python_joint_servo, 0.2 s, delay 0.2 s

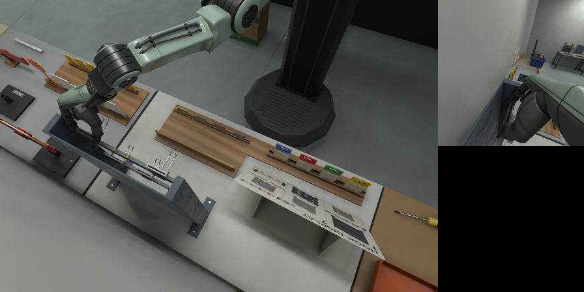R joints 14 73 37 -30 -75 80, 919 -295 393, 44 0 -90, 6 -100 2, 34, tips 19 20 149, 19 92 150, 8 54 76, -13 51 68. Torso joints 608. Base. Camera 972 217 997, -30 -28 -91, -53 85 -8
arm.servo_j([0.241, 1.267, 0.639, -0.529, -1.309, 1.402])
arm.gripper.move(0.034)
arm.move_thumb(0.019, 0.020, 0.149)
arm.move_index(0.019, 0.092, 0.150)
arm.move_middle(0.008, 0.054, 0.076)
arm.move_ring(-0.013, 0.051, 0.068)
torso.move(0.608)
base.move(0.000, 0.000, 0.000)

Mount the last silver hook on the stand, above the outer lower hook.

arm.gripper.move(0.036)
arm.move_thumb(0.019, 0.018, 0.149)
arm.move_index(0.019, 0.094, 0.150)
arm.move_middle(0.008, 0.053, 0.077)
arm.move_ring(-0.013, 0.050, 0.068)
